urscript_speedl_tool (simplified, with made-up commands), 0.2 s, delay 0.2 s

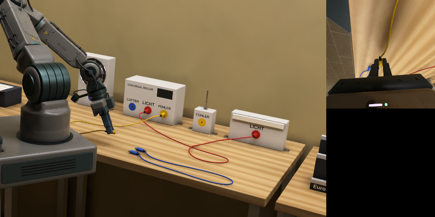R -133 623 1852, 38 93 -4, 9 0 100, 11. Base. Camera 684, 3 27 96, 100 -9 0

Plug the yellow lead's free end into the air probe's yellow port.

speedl(in_tool([-0.253, 0.065, 0.069, -0.39, 0.01, -0.83]), a=5)
rq_move(255)
set_base([0.000, 0.000, 0.00])
